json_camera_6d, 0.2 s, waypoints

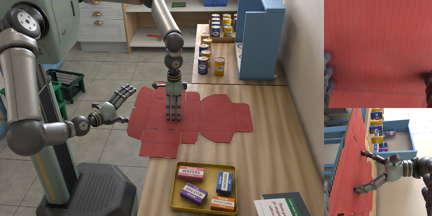R -133 -14 1305, 74 -35 58, 2 -85 -53, 126, tips 0 -79 143, 23 74 147, 0 74 147, -23 74 147. L 59 -2 1412, 5 82 57, 13 -57 81, 126, tips 0 77 144, 23 -74 146, 0 -74 147, -23 -74 147. Base. Camera 1642, -5 -81 -58
{"right": {"position": [-0.133, -0.014, 1.305], "rotation": [-0.673, -0.404, 0.620, 0.016, -0.846, -0.533], "gripper": 0.126, "thumb": [0.000, -0.079, 0.143], "index": [0.023, 0.074, 0.147], "middle": [0.000, 0.074, 0.147], "ring": [-0.023, 0.074, 0.147]}, "left": {"position": [0.059, -0.002, 1.412], "rotation": [-0.991, -0.034, 0.133, 0.128, -0.575, 0.808], "gripper": 0.126, "thumb": [0.000, 0.077, 0.144], "index": [0.023, -0.074, 0.146], "middle": [0.000, -0.074, 0.147], "ring": [-0.023, -0.074, 0.147]}, "base": [0.000, 0.000, 0.000]}

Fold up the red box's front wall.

{"right": {"position": [-0.119, -0.036, 1.287], "rotation": [-0.675, -0.401, 0.619, 0.024, -0.851, -0.525], "gripper": 0.121, "thumb": [0.000, -0.075, 0.145], "index": [0.023, 0.074, 0.147], "middle": [0.000, 0.074, 0.147], "ring": [-0.023, 0.074, 0.147]}, "left": {"position": [0.058, 0.004, 1.418], "rotation": [-0.990, -0.038, 0.134, 0.132, -0.577, 0.806], "gripper": 0.126, "thumb": [0.000, 0.075, 0.145], "index": [0.023, -0.074, 0.147], "middle": [0.000, -0.074, 0.147], "ring": [-0.023, -0.074, 0.147]}, "base": [0.000, 0.000, 0.000]}
